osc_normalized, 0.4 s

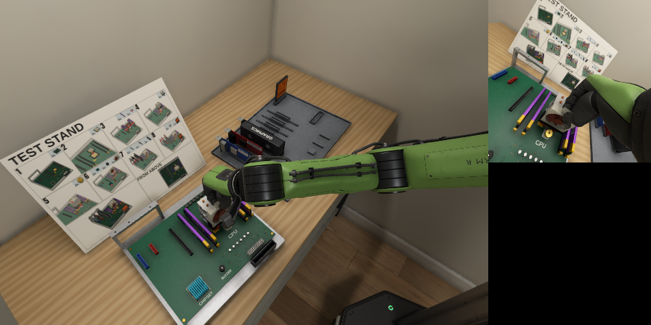R 523 -494 140, 3 -7 -100, 42 -91 7, 5, tips 15 36 125, 23 56 126, 6 56 125, -10 43 56. Base. Camera 583 -139 730, -21 -59 -78, -94 34 0

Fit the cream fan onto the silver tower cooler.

[0.000, -0.005, 0.000, 0.000, 0.000, 0.000, 0.74, -0.007, -0.116, 0.031, 0.002, 0.081, 0.018, 0.001, 0.076, 0.025, 0.000, 0.000, 0.000, 0.000, 0.000, 0.000]
